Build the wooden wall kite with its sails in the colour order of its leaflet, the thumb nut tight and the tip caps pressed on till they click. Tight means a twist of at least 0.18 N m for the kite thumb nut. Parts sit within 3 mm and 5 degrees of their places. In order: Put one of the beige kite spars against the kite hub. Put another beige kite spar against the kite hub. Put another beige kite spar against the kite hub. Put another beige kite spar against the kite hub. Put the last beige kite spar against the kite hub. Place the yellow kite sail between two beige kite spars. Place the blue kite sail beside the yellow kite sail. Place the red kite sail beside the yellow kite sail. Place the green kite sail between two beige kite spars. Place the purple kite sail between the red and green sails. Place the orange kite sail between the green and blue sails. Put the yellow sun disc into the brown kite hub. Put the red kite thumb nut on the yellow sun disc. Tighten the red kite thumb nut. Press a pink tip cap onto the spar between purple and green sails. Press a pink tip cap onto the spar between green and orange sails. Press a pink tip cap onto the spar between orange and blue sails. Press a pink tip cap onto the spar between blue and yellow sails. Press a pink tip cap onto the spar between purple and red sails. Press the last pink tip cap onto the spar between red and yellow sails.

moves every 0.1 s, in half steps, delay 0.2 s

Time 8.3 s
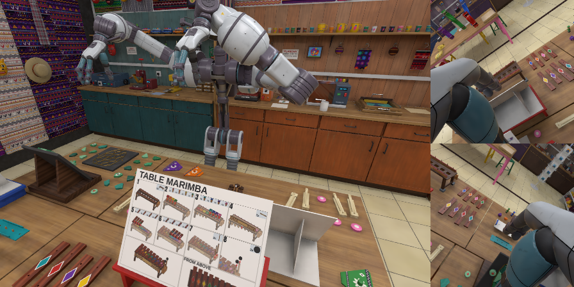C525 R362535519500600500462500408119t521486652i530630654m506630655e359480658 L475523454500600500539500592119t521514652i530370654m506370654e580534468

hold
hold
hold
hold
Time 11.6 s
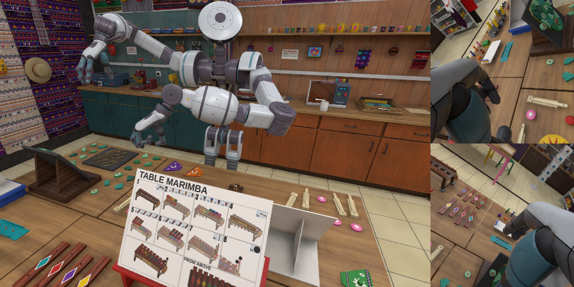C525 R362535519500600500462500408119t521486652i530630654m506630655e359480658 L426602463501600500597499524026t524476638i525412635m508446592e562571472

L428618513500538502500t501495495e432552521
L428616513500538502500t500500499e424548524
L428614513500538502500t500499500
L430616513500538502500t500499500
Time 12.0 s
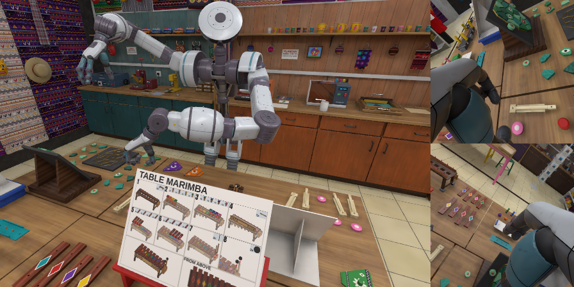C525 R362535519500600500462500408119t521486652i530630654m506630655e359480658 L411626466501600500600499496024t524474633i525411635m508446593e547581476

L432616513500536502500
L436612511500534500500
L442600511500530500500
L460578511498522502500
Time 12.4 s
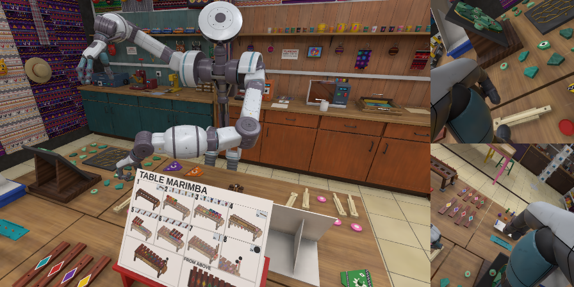C525 R362535519500600500462500408119t521486652i530630654m506630655e359480658 L396650468500600501595500470023t524473633i525411635m508446593e527591484

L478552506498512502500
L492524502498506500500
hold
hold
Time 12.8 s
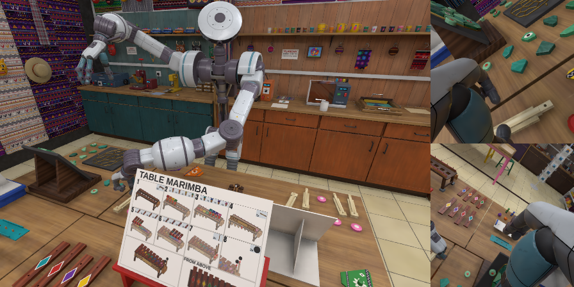C525 R362535519500600500462500408119t521486652i530630654m506630655e359480658 L389665470500600501590500457023t524473633i525411635m508446593e515595491

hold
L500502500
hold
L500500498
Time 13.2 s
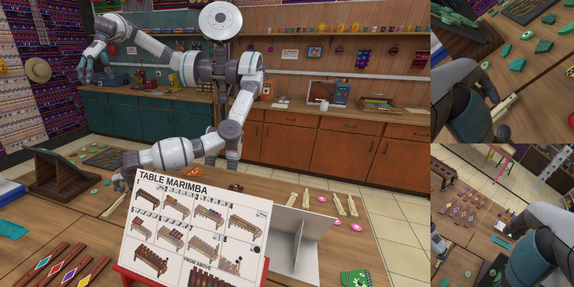C525 R362535519500600500462500408119t521486652i530630654m506630655e359480658 L389665470500600500590500456023t524473633i525411635m508446593e516594490

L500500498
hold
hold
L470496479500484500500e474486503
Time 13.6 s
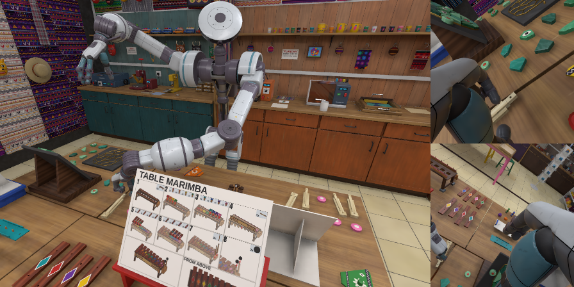C525 R362535519500600500462500408119t521486652i530630654m506630655e359480658 L389665469500600500590500456023t524473633i525411635m508446593e515594491

L443494459500470500500e446474509
L435498457500468500500e436462511
L447506465498474500500e446460509
L470504479498484500500e470472503
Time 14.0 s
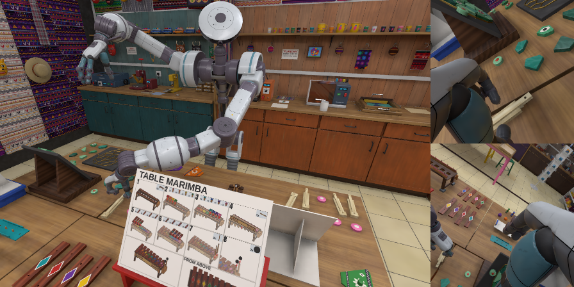C525 R362535519500600500462500408119t521486652i530630654m506630655e359480658 L380664463500600501596500471023t524473633i525411635m508446593e506590492

L490500490e492490500
L502500498498498502500e504500498
L502498498
hold
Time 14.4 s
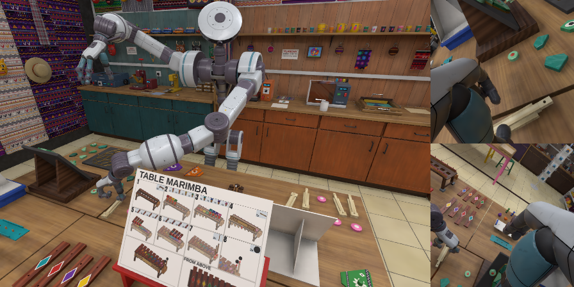C525 R362535519500600500462500408119t521486652i530630654m506630655e359480658 L376665461500600500598500478023t524473633i525411636m508446593e502586493

hold
hold
L498498500
L498500500
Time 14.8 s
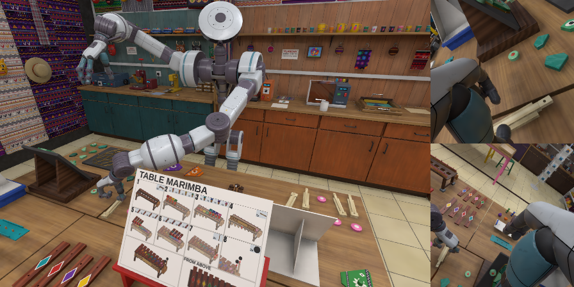C525 R362535519500600500462500408119t521486652i530630654m506630655e359480658 L376665460500600500598500478023t524473633i525411636m508446593e503586493

hold
hold
hold
L500522502e492500504
L500542502e484504510
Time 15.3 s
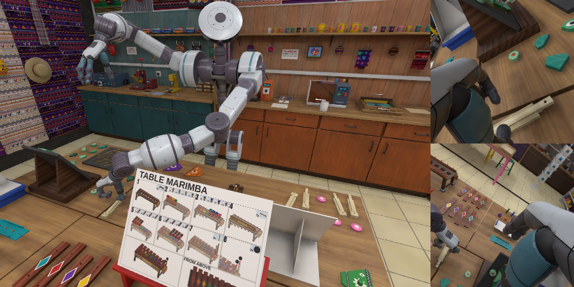C525 R362535519500600500462500408119t521486652i530630654m506630655e359480658 L376665460500600500598500478023t524473633i525411636m508446593e502586493

L500556500e476512520
L500554498e476518524
L500540500e480514520
L500524500e488510512
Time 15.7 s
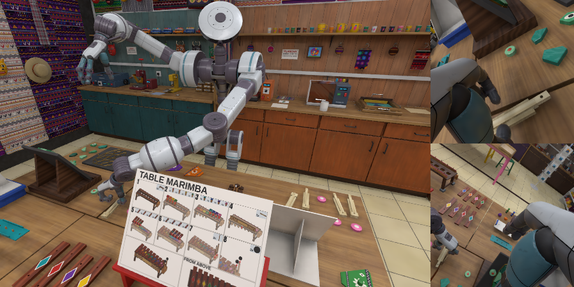C525 R362535519500600500462500408119t521486652i530630654m506630655e359480658 L376674460500600500598500478023t524473633i525411636m508446593e498588497

L498508500
hold
Li500499500
hold
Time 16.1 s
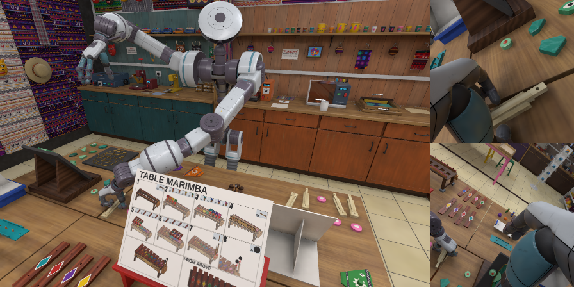C525 R362535519500600500462500408119t521486652i530630654m506630655e359480658 L376678461500600500598500478023t524473633i525412635m508446593e496589499

Lt500498500i500501500
Lt500495500i500504501
hold
Lt500496500i501504501
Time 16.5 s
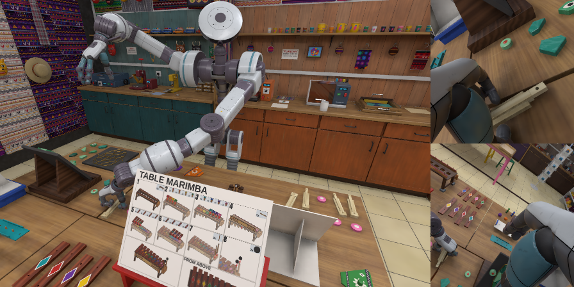C525 R362535519500600500462500408119t521486652i530630654m506630655e359480658 L376678461500600500598500478022t524472633i525412634m508446593e496589498

Li501505500
hold
Lt500498500i501505500
Lt500498500
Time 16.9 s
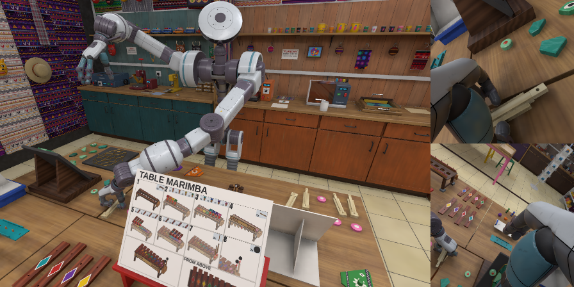C525 R362535519500600500462500408119t521486652i530630654m506630655e359480658 L375678461499600500598501478016t524467633i526415635m508446593e496589499

Lt500498500i501505500
Lt499497500i500505500
L506506498t500497500i500505500
Li500506500
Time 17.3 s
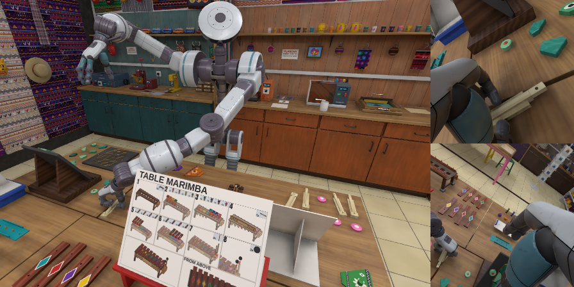C525 R362535519500600500462500408119t521486652i530630654m506630655e359480658 L375678461499600500598501478013t524465633i526416636m508446593e496589499

hold
Lt500502499i500503499
Lt500499498i501506497m500500497
Lt501495497i502509496m500501496
L506502496t501493498i502510497m500501496
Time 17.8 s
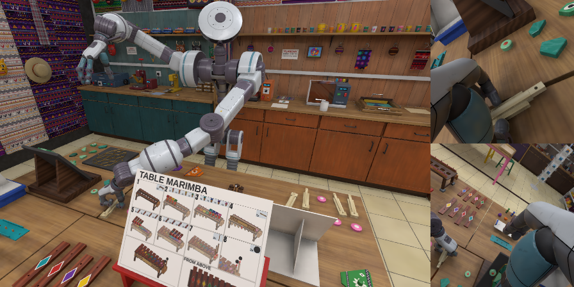C525 R362535519500600500462500408119t521486652i530630654m506630655e359480658 L375678461499600500598501478012t524464633i526417635m508446593e496589499

L504474498i501507498m500500496
L510448502500504500500m500500496
L538430513500516500500t501492497m500500496
L577436529502530500500i501507498m500500496e599484440
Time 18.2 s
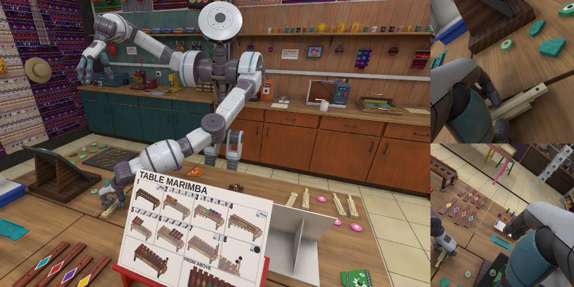C525 R362535519500600500462500408119t521486652i530630654m506630655e359481658 L376673461500600500597500477009t524463633i526420635m508446587e500588495

L605456538502540500500e611494444
L615472540502546500500m500500496e607502458
L619490544504548498500e599510470
L617496544504548498500m500499497e592510478
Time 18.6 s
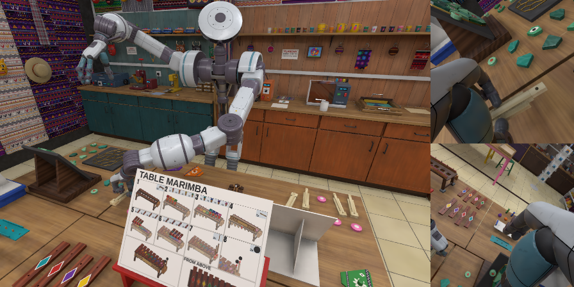C525 R362535519500600500462500408119t521486652i530630654m506630655e359480658 L399662469499600498586500449009t525463633i526420635m508446582e523586483

L617500546504548498500e586508484
L619500546504548496500e582504488
L621502546504548496500m500499499e578502490
L619502544504548498500e574502493
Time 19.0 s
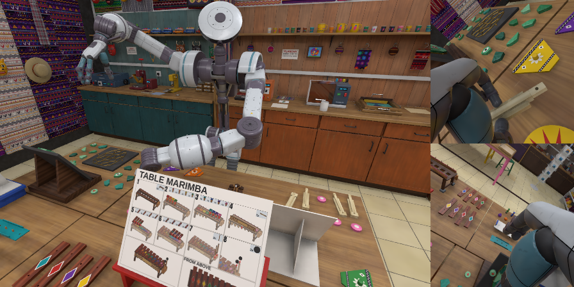C525 R362535519500600499462500408119t521486652i530630654m506630655e359481658 L420662477499600498567499426009t525463633i526420635m508445580e543587479

L619502544504548498500e572498495
L619502544504548496500e570494497
L619500546504548496500e568492497
L619500546504548496500e568492499
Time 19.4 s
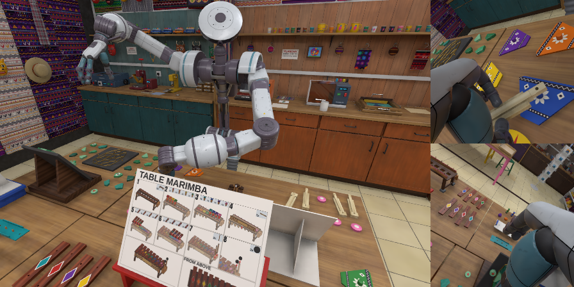C525 R362535519500600500462500408119t521486652i530630654m506630655e359480658 L445662486499600499538499408010t525463633i526420635m508444579e560587478

L619502544502548496500e566490501
L619502544502548496500e564486503
L619502544502548496500e564486505
L617504544502548496500e564486507
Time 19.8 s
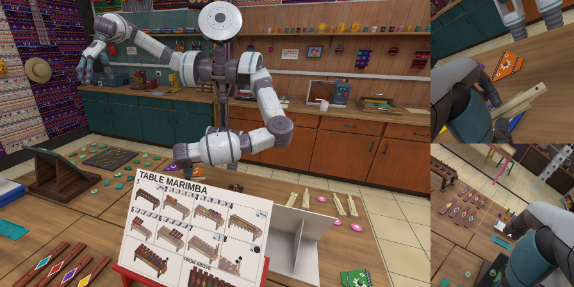C525 R362535519500600500462500408119t521486652i530630654m506630655e359481658 L470662495499600499505499400010t525463633i526420635m508444579e575584478

L613510542502546496500e560488509
L601514538504540498500e552490509
L571524527504528498500
L540530515502516496500
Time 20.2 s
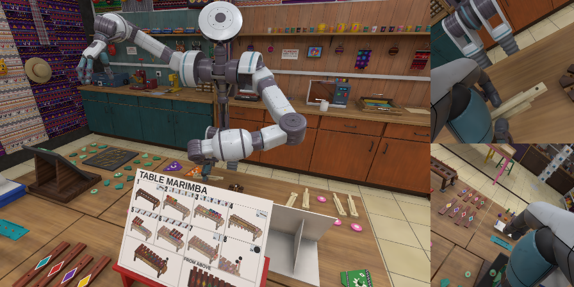C525 R362535519500600500462500408119t521486652i530630654m506630655e359480658 L493664504499600499473499404010t525463633i526420635m508444579e589582480

L514522506
L504508502500502498500
hold
hold
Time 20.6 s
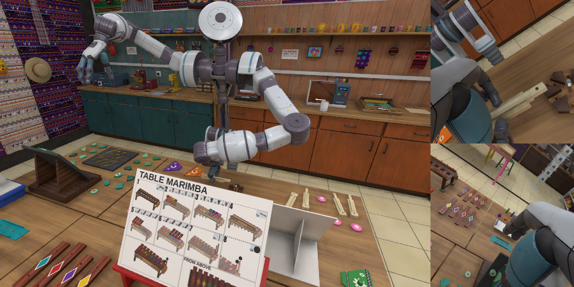C525 R362535519500600500462500408119t521486652i530630654m506630655e359480658 L498668506500600500466500406010t525463633i526420635m508444579e591583480

hold
hold
hold
L502502500
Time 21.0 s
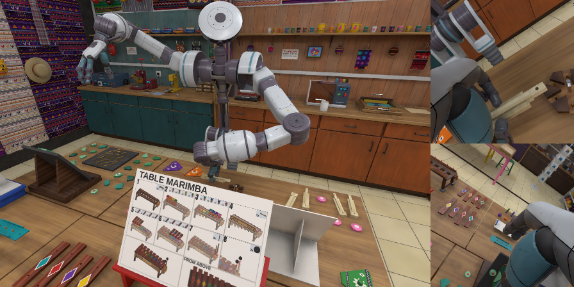C525 R362535519500600500462500408119t521486652i530630654m506630655e359480658 L498668506500600500466500406010t525463633i526420635m508444579e591583481

hold
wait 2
L506506496
L512516490500498502500
L516520486498498502500
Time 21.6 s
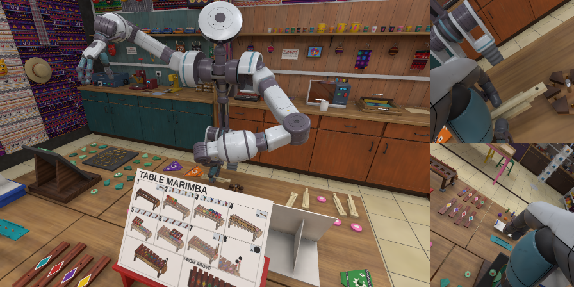C525 R362535519500600500462500408119t521486652i530630654m506630655e359480658 L499668506500600500466500406010t525463633i526420635m508444579e591583481

L516520486498498502500
L512522490498498502500
L508524494
L504520498
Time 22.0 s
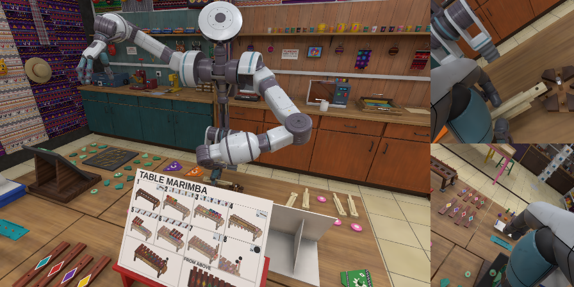C525 R362535519500600500462500408119t521486652i530630654m506630655e359480658 L502672503499600499468499405010t525463633i526420635m508444579e594584482

L502514498
L500508502
hold
L500502504
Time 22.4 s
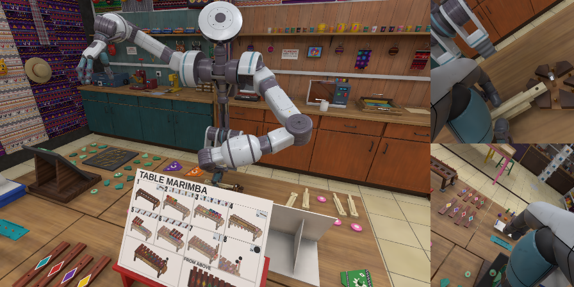C525 R362535519500600500462500408119t521486652i530630654m506630655e359480658 L503676502498600499468498405010t525463633i526420635m508444579e594585483

L502504504
hold
L500504502
L500508498
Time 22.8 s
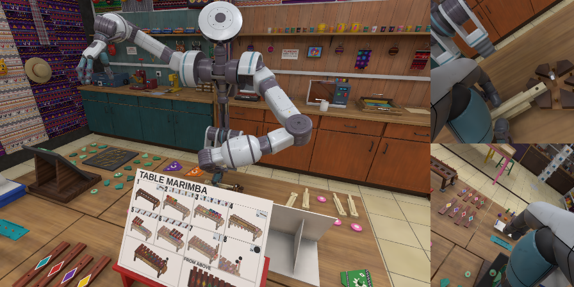C525 R362535519500600500462500408119t521486652i530630654m506630655e359480658 L503677503498600499468498405010t525463633i526420635m508444579e594585483

L500512496
hold
L498502498
hold
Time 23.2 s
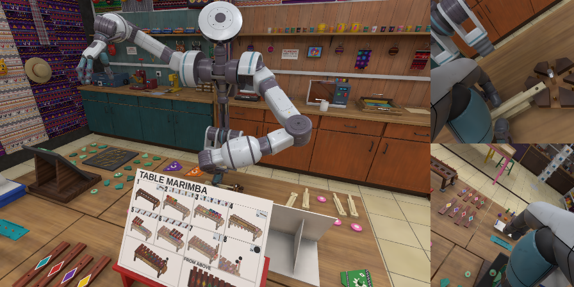C525 R362535519500600500462500408119t521486652i530630654m506630655e359480658 L503678503498600499468498405010t525463633i526420635m508444579e594586483

hold
Lt500494498i501506498
L500500500t500498499i500502499
Lt500501500i500499500
hold
Lt500501500i500499500
L500498500t500501500i500499500
L500494500t500504501i499497500
L500484500t500507501i499493500m500501504
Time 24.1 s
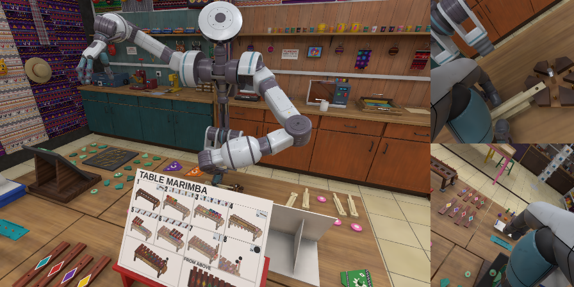C525 R362535519500600500462500408119t521486652i530630654m506630655e359480658 L503678503498600499468498405012t525465633i526418635m508444579e594586483

L504460498500498500500t500507501m500500507
L514440496500494500500t500504500m500500507e528466495
L552436485500480500500t500502499m500500507e572452509
L594446476502464500500m500501506e617448532
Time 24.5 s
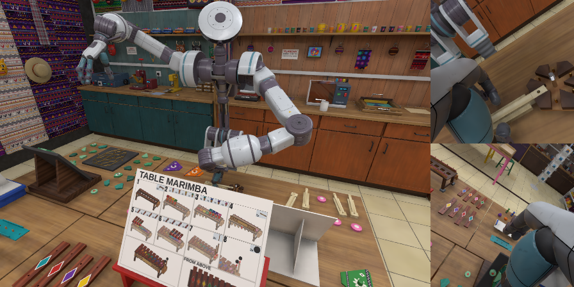C525 R362535519500600500462500408119t521486652i530630654m506630655e359480658 L503672502498600498469498405023t524472634i525412635m508445584e597582483

L623466469502454500500m500501505e641448553
L631482469502450500500m500500503e641450567
L633494467502450500500m500500502e632450575
L631498467502450500500e620446580
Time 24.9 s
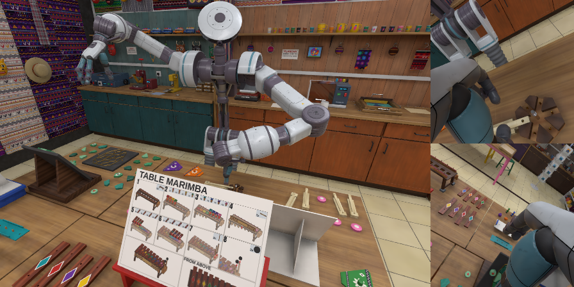C525 R362535519500600500462500408119t521486652i530630654m506630655e359481658 L523662497499600498495498400023t524473633i525411635m508446591e624571492

L629500467502450498500
L629500467500450498500
L631500467500452500500
L631500467500452502500
